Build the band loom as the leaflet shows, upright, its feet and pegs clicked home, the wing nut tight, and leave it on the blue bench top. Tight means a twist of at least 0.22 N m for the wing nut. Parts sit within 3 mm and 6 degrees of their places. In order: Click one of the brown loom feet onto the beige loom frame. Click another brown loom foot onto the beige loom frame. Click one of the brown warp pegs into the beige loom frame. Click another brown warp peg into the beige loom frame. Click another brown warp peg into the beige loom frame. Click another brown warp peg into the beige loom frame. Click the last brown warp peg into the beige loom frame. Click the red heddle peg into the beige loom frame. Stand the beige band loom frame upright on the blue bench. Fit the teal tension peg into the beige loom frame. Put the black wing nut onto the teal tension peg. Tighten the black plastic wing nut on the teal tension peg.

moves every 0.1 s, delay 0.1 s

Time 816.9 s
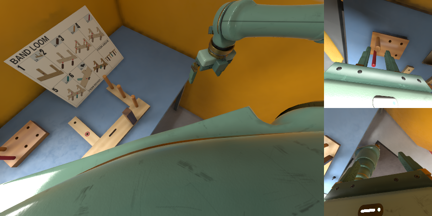C568 R545601329501600500595498530110e619541308 L322622262501600499554500584041e373555206

hold
L502499496
hold
hold
hold
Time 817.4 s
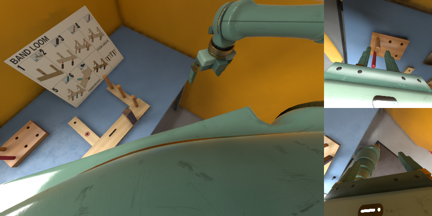C568 R545601329501600500595498530110e619541308 L322622262501600499554500584041e373556207

L503498495
L503499495
L502505495501499501500
L502513495501499502500
L502518496
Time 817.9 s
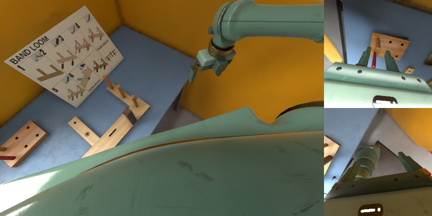C568 R545601329501600500595498530110e619541308 L322625262500600500553500585041e374557207

L502519496
L502515496
L503509496
L503503496
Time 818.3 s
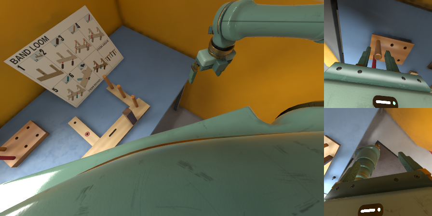C568 R545601329501600500595498530110e619541308 L321632262500600500553500585041e375560208

hold
hold
L502498497501499501493
hold
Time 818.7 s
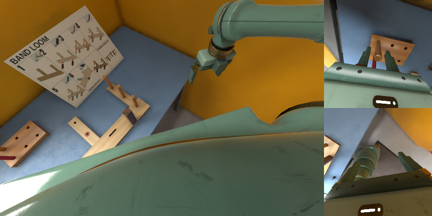C568 R545601329501600500595498530110e619541308 L322633262500600500553500585041e375561208

L503498496
hold
hold
hold
L502498496500499501467
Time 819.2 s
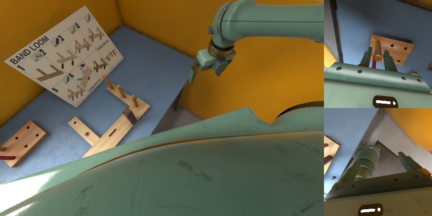C568 R545601329501600500595498530110e619541308 L322633262500600500553500585034e375561208

hold
hold
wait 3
L503498496
L503496496
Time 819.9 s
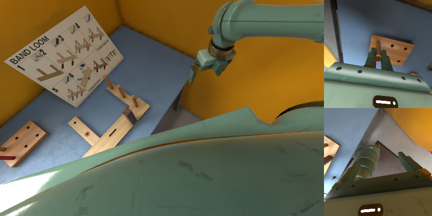C568 R545601329501600500595498530110e619541308 L321633262499600500553500585018e375561208

L503488496
L502479497500500502500
L501475498500500507500
L502476502500500514500e499497498
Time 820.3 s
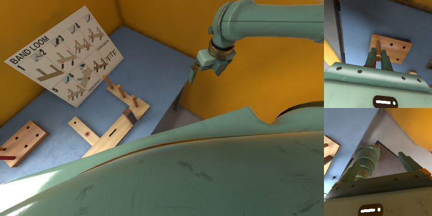C568 R545601329502600500595498530110e619541308 L322626262496600500553503585018e374557206

L505480507499501522500
L512484514499502527500
L528486523499503526500
L543487528499503522500
